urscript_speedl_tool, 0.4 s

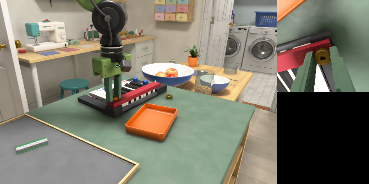R -75 267 597, 0 100 0, -67 0 -74, 23. Camera 1158, 0 37 93, 100 -1 0

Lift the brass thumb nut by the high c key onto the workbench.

speedl(in_tool([0.000, 0.001, 0.000, 0.00, 0.00, -1.52]), a=5)
rq_move(218)
